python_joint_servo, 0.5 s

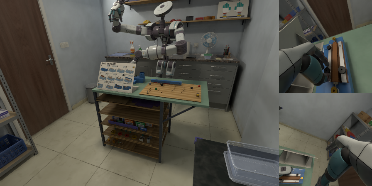R joints 113 47 -57 104 -104 106 -131, 650 -220 1494, 0 0 -100, 100 0 0, 119, tips 21 -14 152, 30 130 154, 6 130 155. L joints 83 32 -91 102 52 -51 34, 659 -58 920, -1 1 -100, -70 71 2, 24, tips 21 -36 153, 34 -80 155, 9 -79 154. Torso joints 544. Base. Camera 1834 1044 1395, -70 -58 -41, -63 78 -4
right.servo_j([1.977, 0.827, -0.993, 1.814, -1.821, 1.856, -2.279])
right.gripper.move(0.119)
right.move_thumb(0.021, -0.014, 0.152)
right.move_index(0.030, 0.130, 0.154)
right.move_middle(0.006, 0.130, 0.155)
left.servo_j([1.450, 0.567, -1.594, 1.788, 0.899, -0.887, 0.601])
left.gripper.move(0.024)
left.move_thumb(0.021, -0.036, 0.153)
left.move_index(0.034, -0.080, 0.155)
left.move_middle(0.009, -0.079, 0.154)
torso.move(0.544)
base.move(0.000, 0.000, 0.000)

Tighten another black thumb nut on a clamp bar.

right.servo_j([1.977, 0.827, -0.993, 1.813, -1.821, 1.856, -2.281])
left.servo_j([1.313, 0.411, -1.476, 1.824, 0.484, -1.567, 1.531])
left.gripper.move(0.025)
left.move_index(0.034, -0.081, 0.155)
left.move_middle(0.009, -0.080, 0.154)
